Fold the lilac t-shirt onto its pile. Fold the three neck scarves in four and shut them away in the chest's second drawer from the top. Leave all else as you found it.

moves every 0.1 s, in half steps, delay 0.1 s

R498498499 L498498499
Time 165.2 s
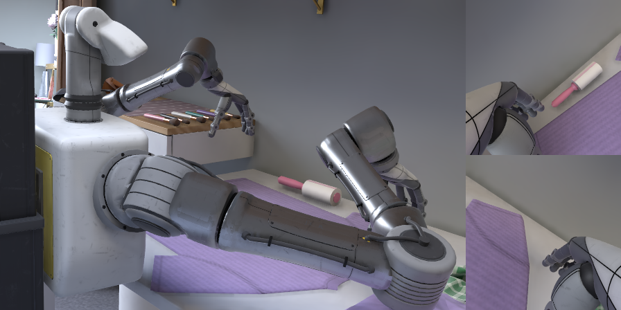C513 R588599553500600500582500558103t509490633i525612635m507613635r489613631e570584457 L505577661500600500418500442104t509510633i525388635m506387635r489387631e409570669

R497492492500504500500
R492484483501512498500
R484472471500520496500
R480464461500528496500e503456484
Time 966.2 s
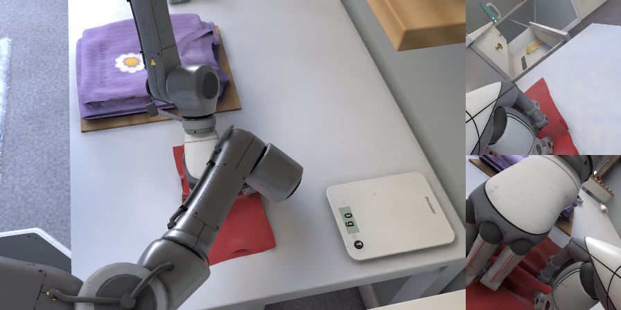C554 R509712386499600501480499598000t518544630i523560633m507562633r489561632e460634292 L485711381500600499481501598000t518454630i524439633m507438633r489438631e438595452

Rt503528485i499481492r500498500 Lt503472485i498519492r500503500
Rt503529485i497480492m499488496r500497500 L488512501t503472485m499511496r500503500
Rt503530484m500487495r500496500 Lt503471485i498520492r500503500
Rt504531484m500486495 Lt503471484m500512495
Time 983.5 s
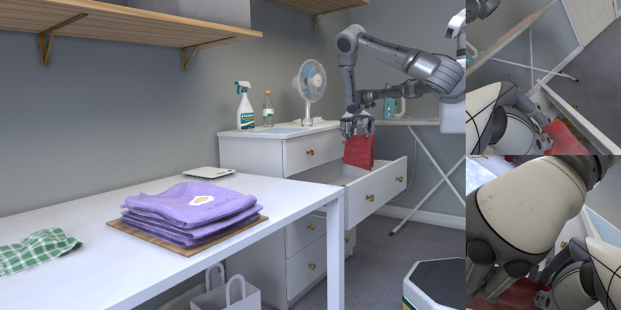C509 R655554707499600499420498440000t518545632i526559635m505560636r489553631e765495741 L673554691503600499419502441000t518452632i527439636m504443635r488448632e635440614

Rt504534481 Lt504467481
Rt504534481 Lt504467481
R501502498t504534481 L504506498t504467481
R503508502t504534481 L506512501t504467481
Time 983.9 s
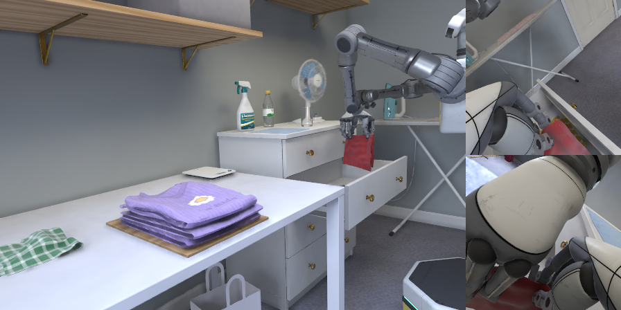C509 R655555707499600499420498440000t518545632i526559635m505560636r489553631e765495741 L672554691503600498419502441000t518452632i527439636m504443635r488448632e635441614

R508516510t504534481 L509520508t504467481
R511526516t504534481 L512528514t504467481
R515532522500502500500t504534481 L518536517t504467481
R516534523t504534481 L518538520t504467481
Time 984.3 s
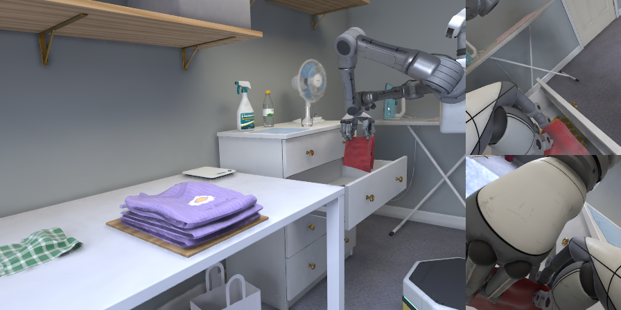C509 R656558709499600499420498440000t518545632i526559635m505560636r489553631e767496741 L674558694503600498419502441000t518452632i527439636m504443635r488448632e636444618

R516534523t504534481 L518538520501498498500t504467481
R516534523t504534481 L517538519t504467481
R515534522503502499500t504534481 L518540517t504467481
R515534522t504534481 L517540519t504467481
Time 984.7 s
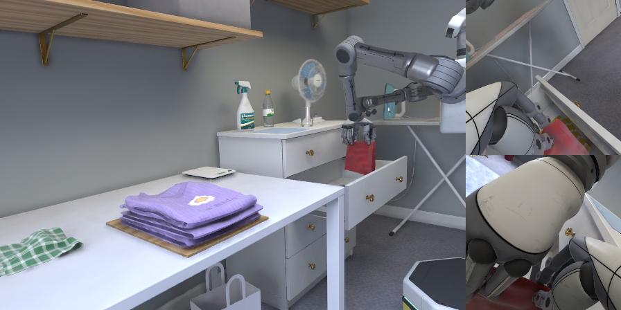C509 R660565715499600498420498440000t518545632i526559635m505560636r489553631e771500741 L677565699504600498419502441000t518452632i527439636m504443635r488448632e637452624

R515536522502502501500t504534481 L515540518t504467481
R513538521t504534481 L514540515t504467481
R511540520t504534481 L514542515t504467481
R510538518501502498500t504534481 L512544514500500500500t504467481
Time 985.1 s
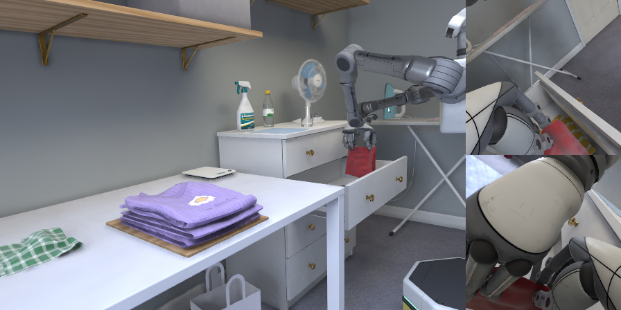C509 R663574721498600499419498441000t518545632i526559635m505560636r489553631e774504741 L680574705504600498419502441000t518452632i527439636m504443635r488448632e639462630

R510538518t504534481 L511544513t504467481
R507542511t504534481 L508546507t504467481
R504542505t504534481e447540492 L505548499t504467481
R502534501t504534481 L500540496501500498500t504467481
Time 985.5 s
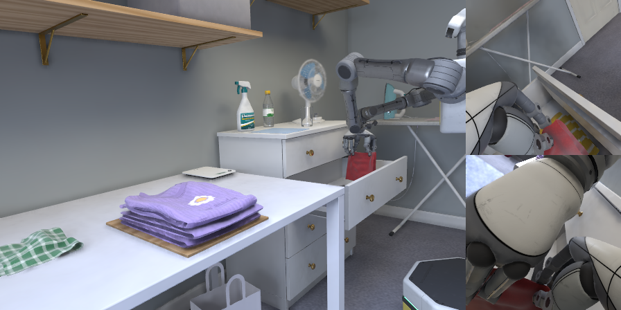C509 R665582725499600498419498442000t518545632i526559635m505560636r489553631e775508740 L682582708504600498419502442000t518452632i527439636m504443635r488448632e641468634

R500524500t504534481 L501530494t504467481
R501514498t504534481 L502518492t504467481
Rt504534481 Lt504467481
Rt504534481 Lt504467481
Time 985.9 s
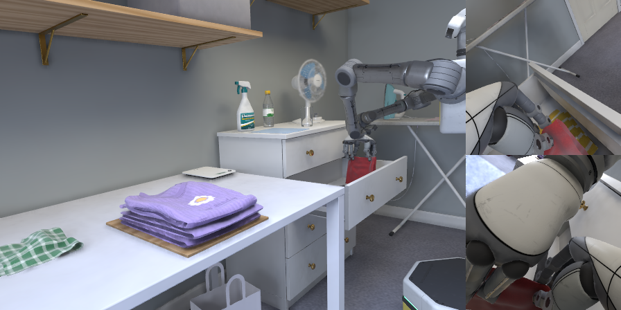C509 R665587725499600498419498442000t518545632i526559635m505560636r489553631e774510740 L682588709504600498418503442000t518452632i527439636m504443635r488448632e640473635

Rt504534481 Lt504467481
Rt504534481 Lt504467481
Rt504534481 Lt504467481
R501502498t504534481 L500506493t504467481
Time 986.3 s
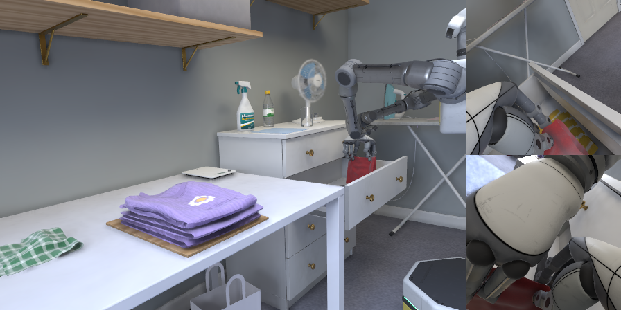C509 R665587725499600498419498442000t518545632i526559635m505560636r489553631e774510740 L682587709504600498418503442000t518452632i527439636m504443635r488448632e640473635

R501508498t504534481 L500512493t504467481
R501514498t504534481 L500520493t504467481
R501522498t504534481 L501528491t504467481
R499528497503502499500t504534481 L499532490t504467481
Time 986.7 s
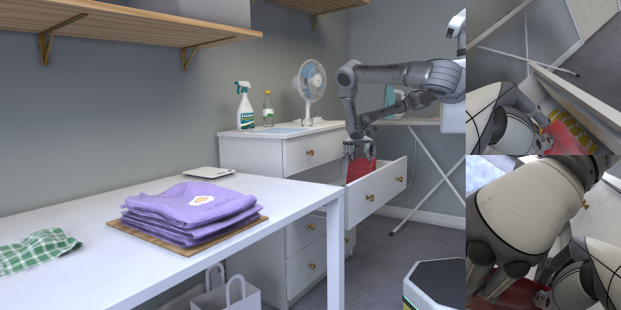C509 R665589725499600498419498442000t518545632i526559635m505560636r489553631e774511740 L682589709504600498418503442000t518452632i527439636m504443635r488448632e640475635

R493528491t504534481 L495532485t504467481
R490524485504500498500t504534481 L489530480503498499500t504467481
R488522481505500496500t504534481 L486528476504498498500t504467481
R486522480506500497500t504534481 L486528473503498495500t504467481
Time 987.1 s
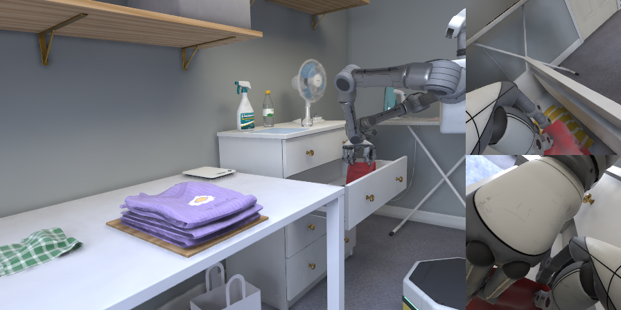C509 R664595724499600499419499442000t518545632i526559635m505560636r489553631e771514739 L681595707504600499418503442000t518452632i527439636m504443635r488448632e637480634

R486522480506502497500t504534481 L487528474t504467481
R486522480t504534481 L487528474502500497500t504467481
R488522481504500498500t504534481 L487528474504500498500t504467481
R488522481505500496500t504534481 L487528474502498497500t504467481
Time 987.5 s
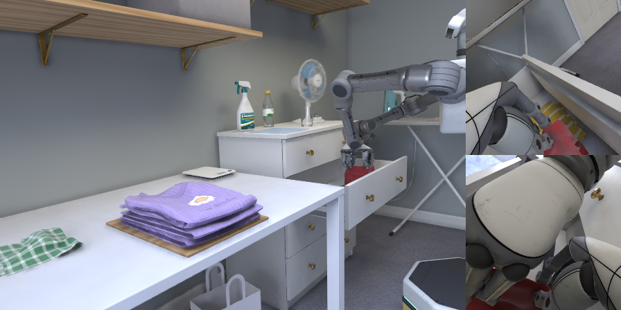C509 R660599720502600502418502442000t518545632i526559635m505560636r489553631e767518738 L678599704507600502418507443000t518452632i527439636m504443635r488448632e631487629

R486522480505500496500t504534481 L487528474502498497500t504467481
R486522480505500499500t504534481 L486528476502498497500t504467481
R488522481505500499500t504534481 L489528475502498497500t504467481
R488524481505500496500t504534481 L489528475502500497500t504467481
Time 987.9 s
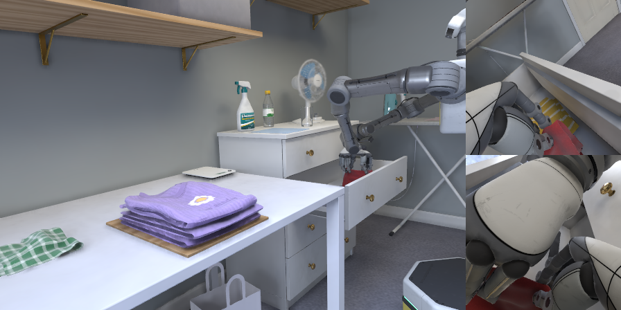C509 R657604716504600504419505442000t518545632i526559635m505560636r489553631e762521736 L674604700509599504419510442000t518452632i527439636m504443635r488448632e626493624

R488524481t504534481 L487528474502500497500t504467481
R488522481504500498500t504534481 L489528475t504467481
R488522481505500496500t504534481 L489526475502498497500t504467481
R487522479t504534481 L489526475t504467481
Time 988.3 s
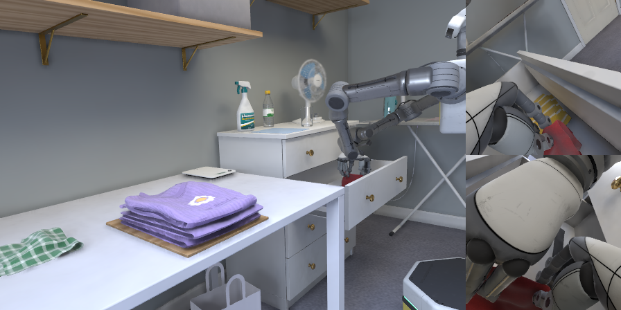C509 R654609713506600506419508442000t518545632i526559635m505560636r489553631e757525734 L671609696511599506419513443000t518452632i527439636m504443635r488448632e623499620

R489522480505500499500t504534481 L489528475502500497500t504467481
R489522480506500497500t504534481 L489528475502500497500t504467481
R488522481t504534481 L487528474502498497500t504467481
R486522480504500498500t504534481 L487526474t504467481
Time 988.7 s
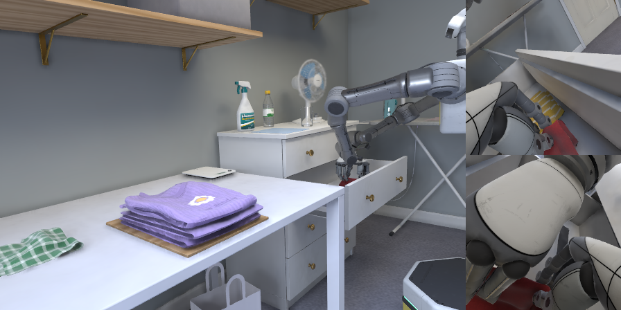C509 R651614709508599509419512442000t518545632i526559635m505560636r489553631e752528732 L668614693514599508419516443000t518452632i527439636m504443635r488448632e620504615

R489522480504502498500t504534481 L487526474501500498500t504467481
R487520479504500498500t504534481 L487524474504500498500t504467481
R487520479505500496500t504534481 L488524472t504467481
R486520476t504534481 L488524472502498497500t504467481
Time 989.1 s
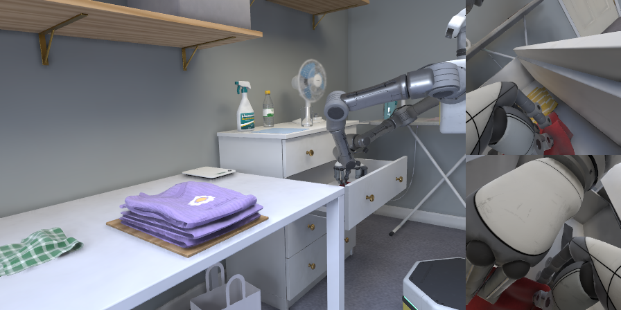C509 R647618705510599510419514443000t518545632i526559635m505560636r489553631e747532729 L664618689515598510419518444000t518452632i527439636m504443635r488448632e617509610

R487520479504500498500t504534481 L487524474t504467481
R489520480504500498500t504534481 L487524474502500497500t504467481
R487518479504500498500t504534481 L487524474502500497500t504467481
R487518479505500496500t504534481 L487524474t504467481
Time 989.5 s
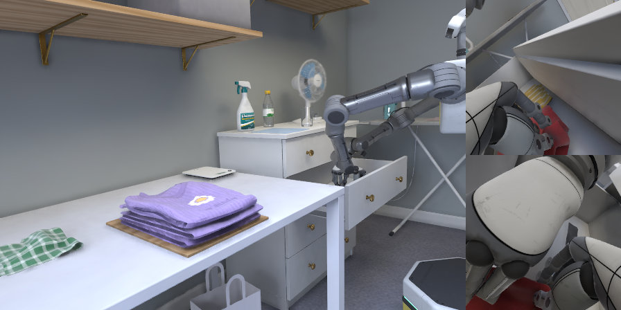C509 R643622701512599512419516443000t518545632i526559635m505560636r489553631e741535726 L661622685517598512420521444000t518452632i527439636m504443635r488448632e615513605

R487518479t504534481 L487524474501498498500t504467481
R489518480t504534481 L486524473t504467481
R487518479t504534481 L487522474t504467481
R487518479t504534481 L489520475t504467481
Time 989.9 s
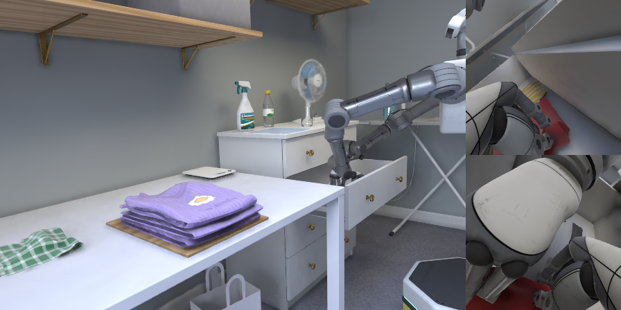C509 R640626697513598514420519444000t518545632i526559635m505560636r489553631e736537722 L657626680518597514420523444000t518452632i527439636m504443635r488448632e614517601

R491514483t504534481 L491518476t504467481
R496508486t504534481e449506465 L495514481t504467481
R502504492t504534481 L500510488t504467481
R504502498t504534481 Lt504467481
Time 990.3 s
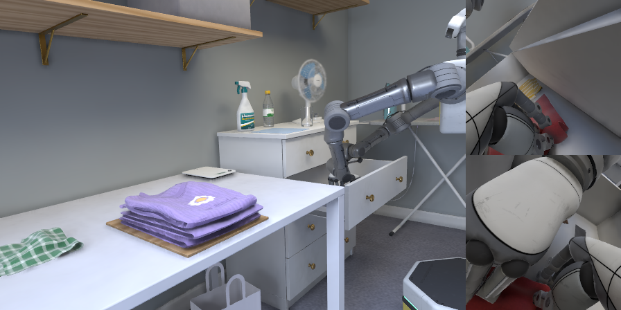C509 R637629694513598514420519443000t518545632i526559635m505560636r489553631e733539719 L654629677518597514420523444000t518452632i527439636m504443635r488448632e613518598

Rt504534481 L505506491t504467481
Rt504534481 Lt504467481
Rt504534481 Lt504467481
Rt504534481 Lt504467481
Rt504533482i495477489 L504506493t504469482i494525488m502512494
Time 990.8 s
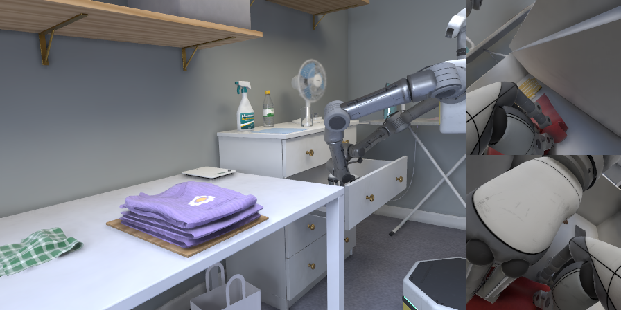C509 R636629693513598514420518444000t518545632i526559635m505560636r489553631e732539719 L654629677518597514420523444000t518452632i527439636m504443635r488448632e613518598

R505500496t502520491i496487494m501493496r500506501 L502506492t501482491i496515493m502505497r500494500
R501500494t499499499i499502498m501504498r500512501 L502506489t498504499i498500497m501493499r500489500
R500500493t498487502i501511500m501510499r500517501 L501506487t497516502i499491499m500487500r500486500
R500500493t497484502i501512500m501511500r500511499 L501504487t497519503i499490500m500486501r500491499
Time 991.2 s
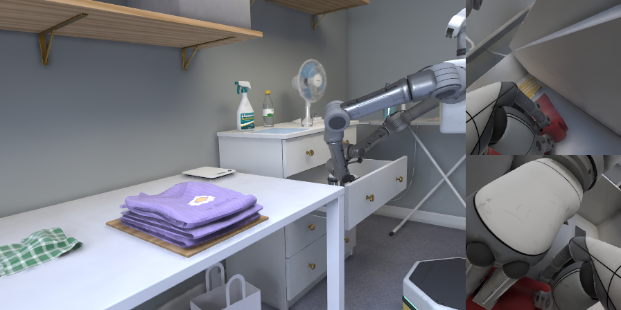C509 R636629693513598514420518444001t518545632i524561634m506562634r489561632e732539718 L653629676518597514420523444000t518454631i525438635m506440634r488440631e613518598

R501502491t498486502r500507499 L498504487i500491501r500491500
R502502489t499495501i500503501m500502501 L498504487t499505501i500497500m500498500
R502500489i500499500 L498504487
R501500491t500501500i500499500m500499500 L498504487t500499500
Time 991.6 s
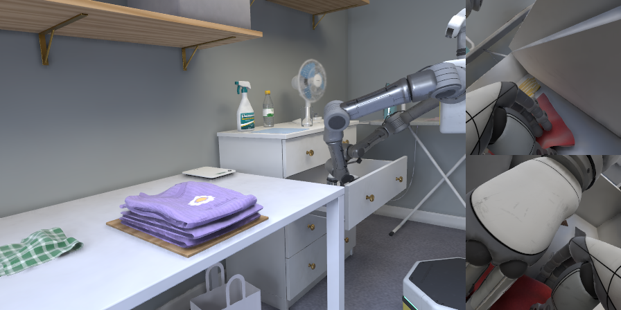C509 R635629692513598514420518444026t515529634i525572636m507571636r489571631e731539718 L653629675518597514420523444026t515471635i525429635m506428636r488429631e612518597

R500500493 L496504486
R501500491 L498504487
R501502491 L500506488
L502506489
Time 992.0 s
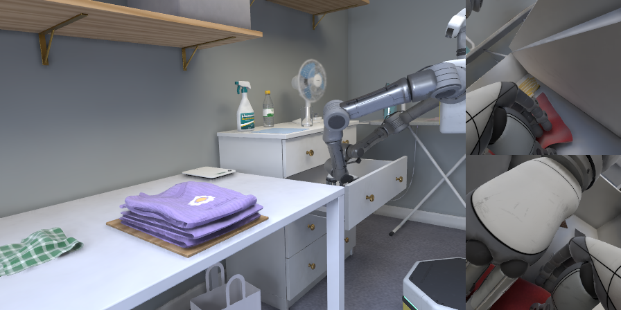C509 R633629690513598514420518444024t515530634i525571635m507571635r489571631e730539717 L651629674518597514420523444025t515470635i525429635m506429635r488429631e612517595

hold
R506500497
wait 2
R503498495 L501502491
R501494491 L498498487
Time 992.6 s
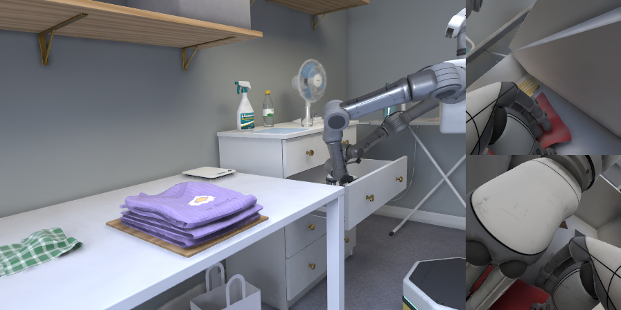C509 R633629690513598514420518444024t515530634i525571635m507571635r489571631e729539716 L651629673518597514420523444025t515470635i525429635m506429635r488429631e611517595

R498490487 L496494486
R496488486 L493492484
R497488489 L494488483
R499486490500500500500 L497486485
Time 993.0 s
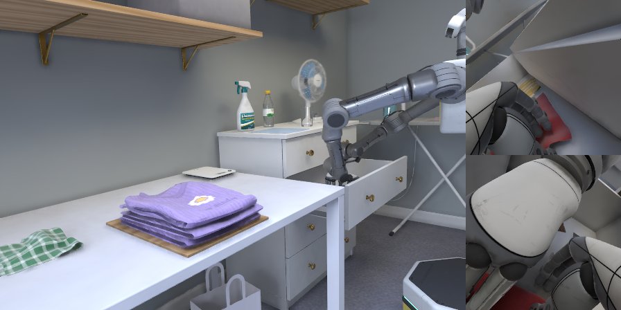C509 R632626688513598514419518444024t515530634i525571635m507571635r489571631e728539716 L649627672518597514420523444025t515470635i525429635m506429635r488429631e610515593

R501482491499500502500 L500486488496500502500
R504480493499498502500 L501486491
R505480496496498502500 L502484492496500502500
R503480495496500502500 L502482492495498504500
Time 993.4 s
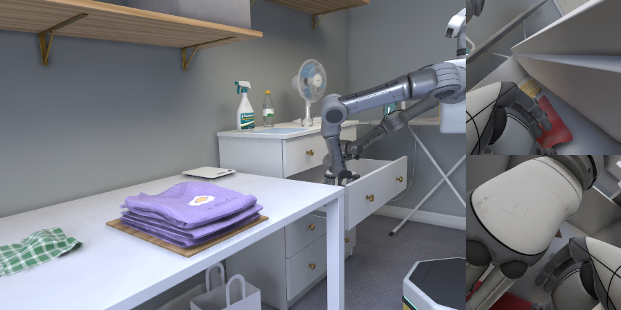C509 R630622687512599513419517443024t515530634i525571635m507571635r489571631e728537717 L648623670517598513420521444025t515470635i525429635m506429635r488429631e609511592

R503480495499500502500 L502484492495498504500
R505482496499500502500 L502484492496500502500
R505486496497500501500 L502488492
R505490496 L502494492497500501500
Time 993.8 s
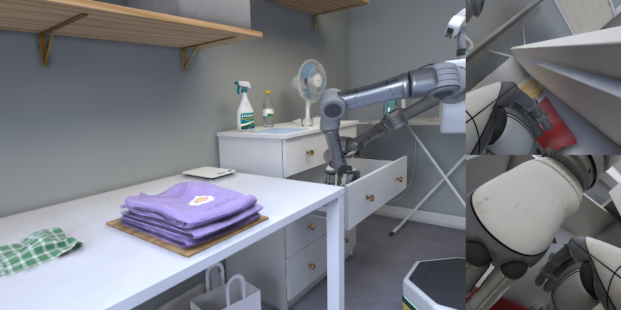C509 R630618686509599510419513443024t515530634i525571635m507571635r489571631e729536719 L648618669514598510420517443025t515470635i525429635m506429635r488429631e608505593

R505494496500500500500 L504500493
R505500496
hold
hold
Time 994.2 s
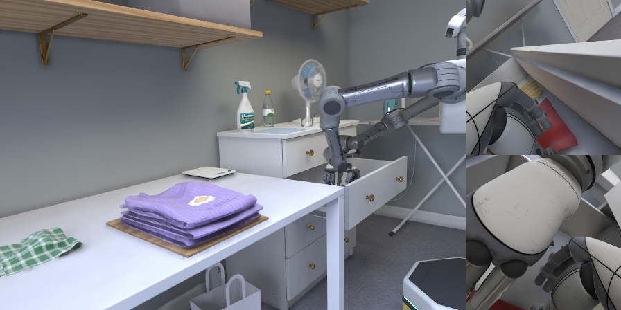C509 R630616686509599509419512443024t515530634i525571635m507571635r489571631e730535719 L647616669514599509419517443025t515470635i525429635m506429635r488429631e607503593

R506490497500500500500t500498500i500502500m500502500r500502500 L503492495497498501500t500501500i500499500m500499500r500498500
R506474497499500502500t499495500i500505500m500506500r500505500 L506476494496498502500t499505500i500495500m500495500r500495500e518484548
R508458498498498503500t499492500i500508500m500509500r500508500e477480496 L506460494495500504500t499508499i500492500m500492500r500492500
R508446498495498504500t499493500i500507500r500507500e478474501 L507450495494500506500t499507499i500492500m500492500r500493500
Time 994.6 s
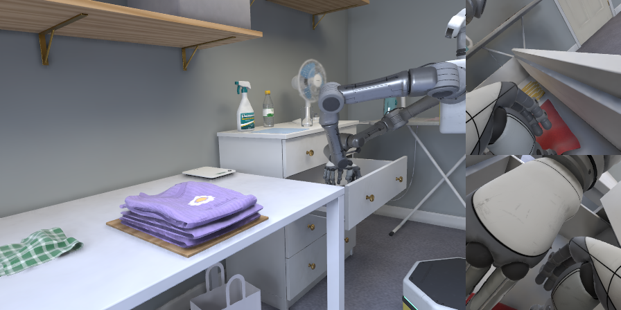C509 R630612685507599508419510443031t515527634i525574635m507575635r489575631e731534720 L648612669513599508419515443031t515473635i525426635m506426635r488425631e607499594

R506442497495500504500 L507444495493498505500
R506442497495500504500i500502500 L507444492493498505500
R508444498496500502500 L506444494495500504500
R511444497496500502500 L511446497495500504500
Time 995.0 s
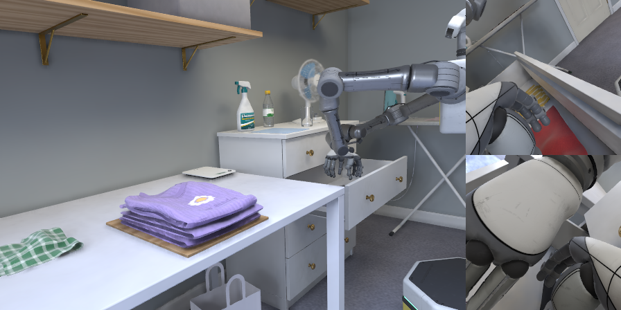C509 R630599685503600504419504442042t514522634i525580635m507580635r489580631e734528725 L648599669508600504419509442042t514478634i525420635m506420635r488420632e608485595

R513442498496500502500 L514446496494498503500
R515444497496498502500 L514446496495498501500
R514444499497498501500 L514446496496500502500
R513446498497500501500e481472501 L514448496496500502500
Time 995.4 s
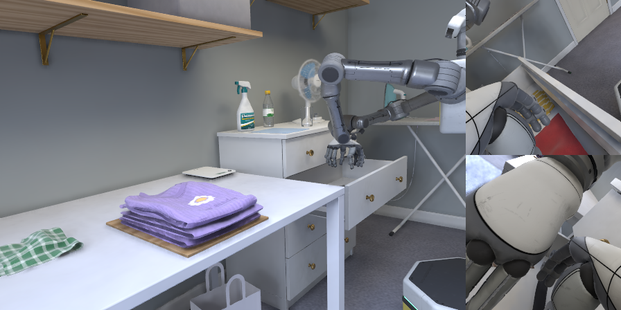C509 R632585685500600501419500441042t514522634i525580635m507580635r489581631e737523729 L650585669506600501419505441043t514478634i525419635m506419635r488420632e610471596

R511456497e479478497 L511458497496498502500
R508470498500500500500e476488493 L510472499
R505488499 L506490497
R504498498
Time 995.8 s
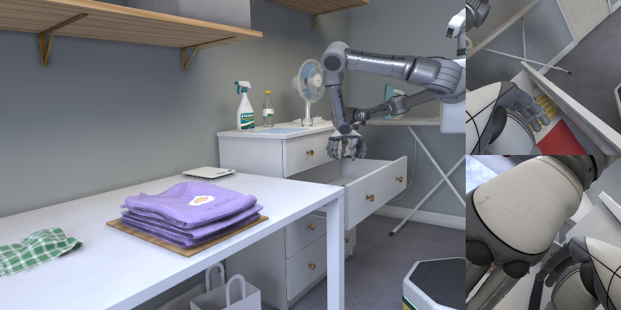C509 R634576685498600499419498442042t514522634i525580635m507580635r489581631e740516732 L652576669504600500419503441043t514478634i525419635m506419635r488420632e614460597

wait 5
L503506495
hold
hold
R505490496500498500500 L506490497
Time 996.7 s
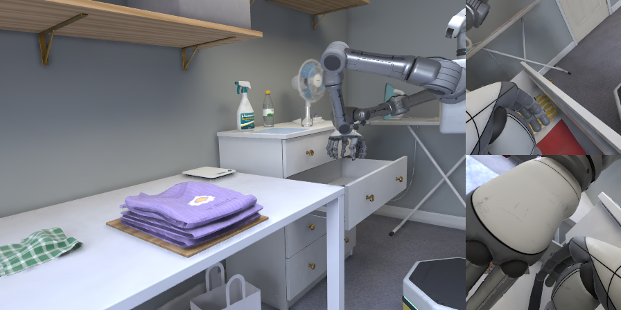C509 R634576686499600499419498442042t514522634i525580635m507580635r489581631e740516732 L652576669504600499419503441043t514478634i525419635m506419635r488420632e614459597

R507472495 L509474496
R511454497 L512458495
R513444498 L514448496
R514440496 L513440498
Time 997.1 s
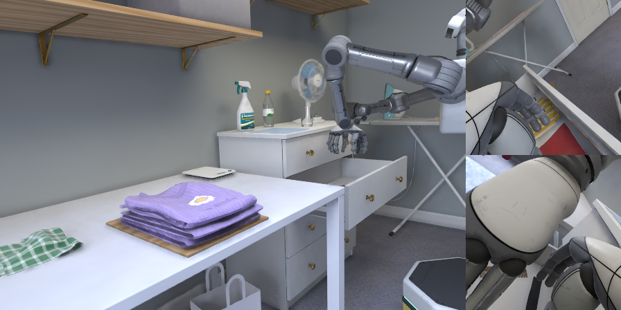C509 R635568685498600499419498441042t514522634i525580635m507580635r489581631e741513733 L653569669504600500419503441043t514478634i525419635m506419635r488420632e615454596

R513440498 L514442496498498499500
R511452497 L511454497
R506466497e470482492 L508470498
R504484498e471494490 L504486498
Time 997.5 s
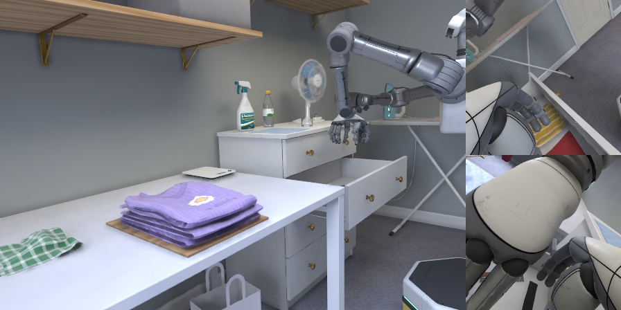C509 R637556685498600499419498441042t514522634i525580635m507580635r489581631e742505735 L655556669504600499420503441043t514478634i525419635m506419635r488420632e620442593

hold
hold
hold
hold
hold
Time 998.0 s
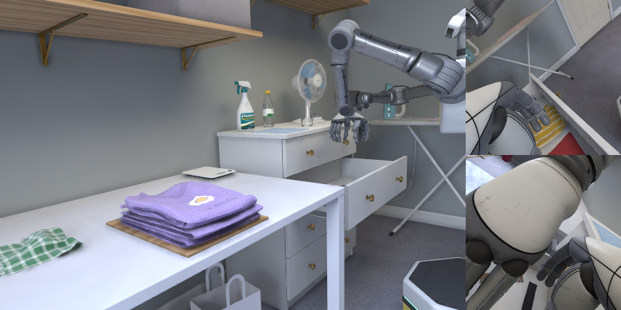C509 R637555686499600499419498441042t514522634i525580635m507580635r489581631e742503736 L655555669504600499420503441043t514478634i525419635m506419635r488420632e621440593

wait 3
R502498497 L504500498
R502486497e470500487 L504488498e507508543
R502470497e470482487 L502472497e507492543
R503458495e470472487 L502458497e506482541
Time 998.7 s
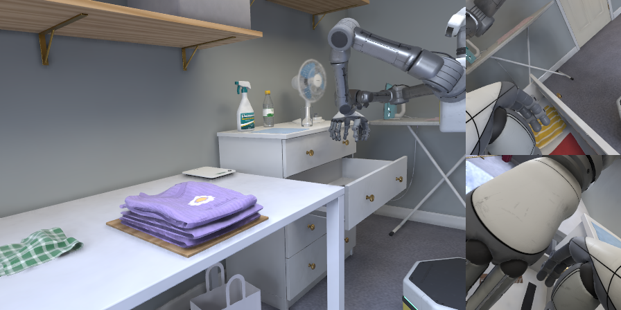C509 R637552686499600499419498441042t514522634i525580635m507580635r489581631e742501736 L655553669504600499420503441043t514478634i525419635m506419635r488420632e622438593

R503452495e470470487 L503454495e509478540
R502456497e470472487 L502460497e506482541
R502462497e469474486 L502466497e504488544
R502462497e469474486 L502464497e504486544
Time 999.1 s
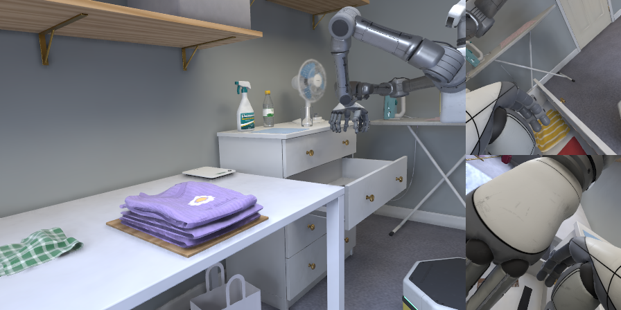C509 R637542685498600499419498441042t514522634i525580635m507580635r489581631e742492736 L655542669504600499420503441043t514478634i525419635m506419635r488420632e623428593

R502462497e469474486 L504464498e503486543
R502464497e469474486 L504466498e502490545
R502472497e469480486 L502476497e500496547
R502486497 L502490497e500510547
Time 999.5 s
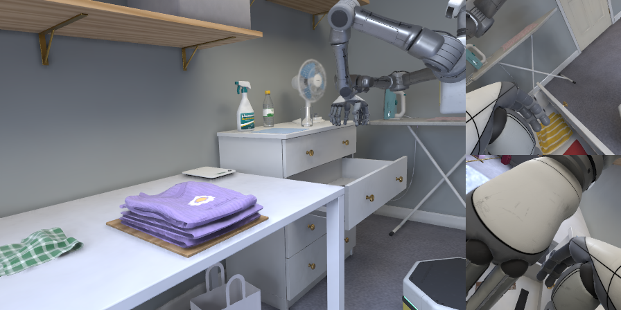C509 R637533685498600499419498441042t514522634i525580635m507580635r489581631e743483736 L655534669504600499420503441043t514478634i525419635m506419635r488420632e622419593

Le503524543
hold
hold
hold
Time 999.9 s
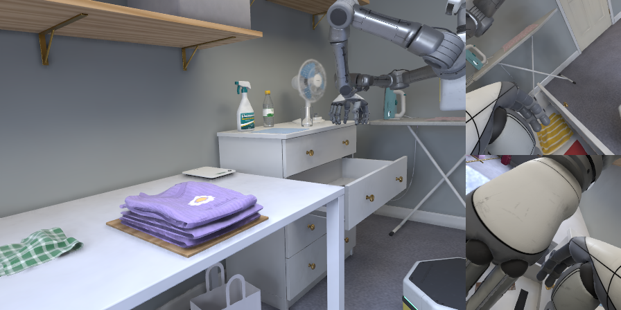C509 R637533686499600499419498441042t514522634i525580635m507580635r489581631e743481736 L655533669504600499420503441043t514478634i525419635m506419635r488420632e622417593

hold
B500501500
B500504500
B501508500
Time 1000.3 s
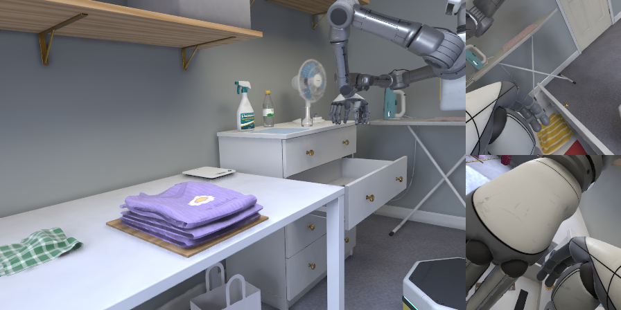C509 R637532685498600499419498441042t514522634i525580635m507580635r489581631e742480736 L655533669504600499420503441043t514478634i525419635m506419635r488420632e622417593

B502512500
B502516500
B502520500
B502523500
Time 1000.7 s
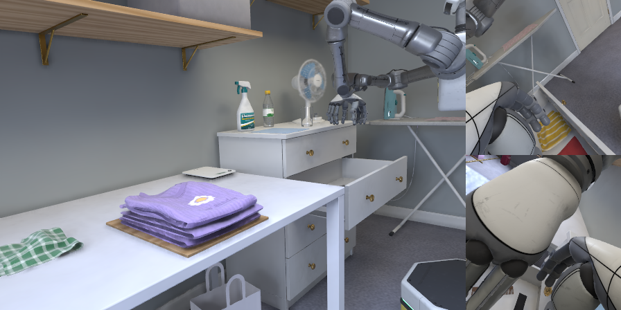C509 R633532681498600499419498441042t514522634i525580635m507580635r489581631e739480732 L651533665504600499420503441043t514478634i525419635m506419635r488420632e618417590

B502526500
B503529500
B503533500
B504537500
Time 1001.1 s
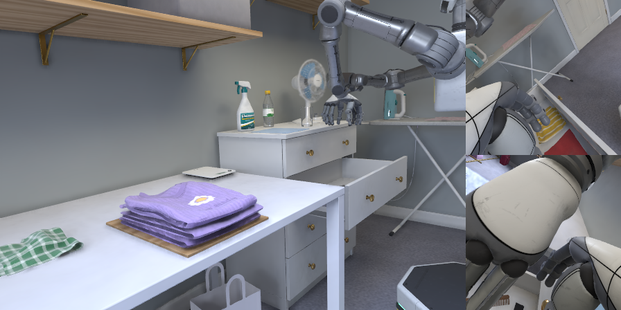C509 R624532673498600499419498441042t514522634i525580635m507580635r489581631e730480724 L642533657504600499420503441043t514478634i525419635m506419635r488420632e609417582

B504540500
B504543500
B504546500
B505548500
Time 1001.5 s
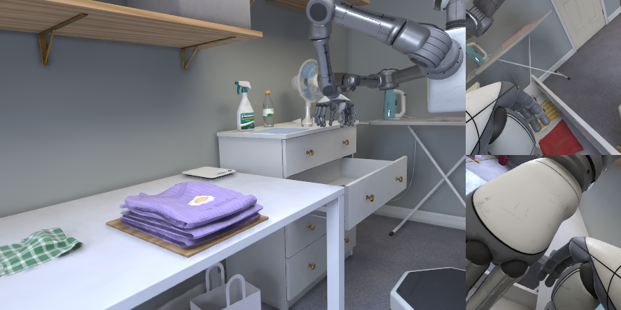C509 R609532659498600499419498441042t514522634i525580635m507580635r489581631e714480709 L627533642504600499420503441043t514478634i525419635m506419635r488420632e593417566

B505551500
B506554500
B506557500
B506559500
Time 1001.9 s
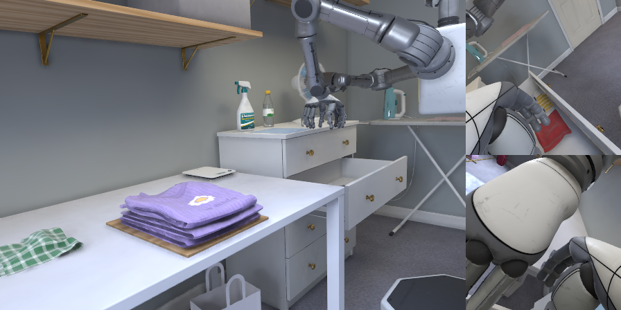C509 R594532645498600499419498441042t514522634i525580635m507580635r489581631e701480697 L612533628504600499420503441043t514478634i525419635m506419635r488420632e580417555

B506561500
B506564500
B506566500
B507567500
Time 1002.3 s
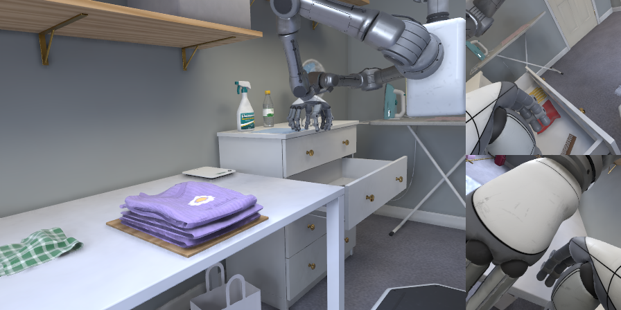C509 R573532626498600499419498441042t514522634i525580635m507580635r489581631e681480679 L591533610504600499420503441043t514478634i525419635m506419635r488420632e560417536

B507568500
B507570500
B507571500
B507572500
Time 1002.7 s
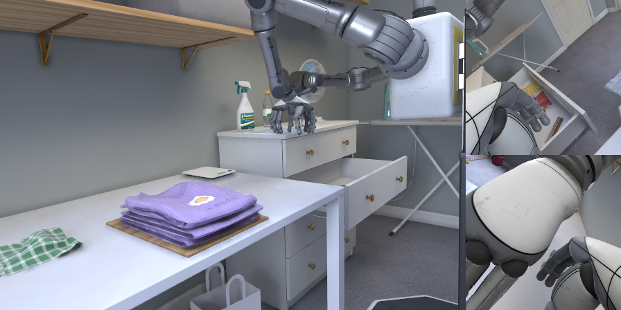C509 R551532605498600499419498441042t514522634i525580635m507580635r489581631e659480658 L569533589504600499420503441043t514478634i525419635m506419635r488420632e538417515

B507573500
B507574500
B507574500
B508575500
